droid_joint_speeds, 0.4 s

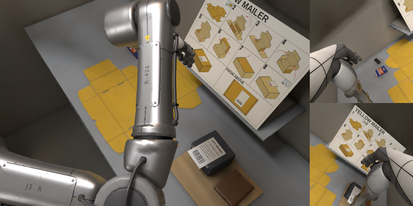R joints 65 66 -36 106 -114 89 -133, 620 -242 1222, 0 0 -100, 100 0 0, 104, tips 9 -10 133, 25 112 135, 7 113 135, -11 113 131. L joints 53 61 -31 126 57 -98 61, 622 265 1213, 0 0 -100, -100 0 0, 104, tips 9 10 133, 25 -112 135, 7 -113 135, -11 -113 131. Torso joints 823. Base. Camera 312 -652 1772, 32 49 -81, 82 -57 -2

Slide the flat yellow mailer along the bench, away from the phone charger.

[0.00, 0.00, 0.00, 0.00, 0.00, 0.00, 0.00, 0.00, 0.000, 0.000, 0.000, 0.000, 0.000, 0.000, 0.000, 0.000, 0.000, 0.000, 0.000, 0.000, -0.08, -0.07, -0.75, -0.26, -0.42, 0.64, 0.20, 0.00, 0.000, 0.000, 0.000, 0.000, 0.000, 0.000, 0.000, 0.000, 0.000, 0.000, 0.000, 0.000, -0.001, 0.000, 0.000, 0.000]
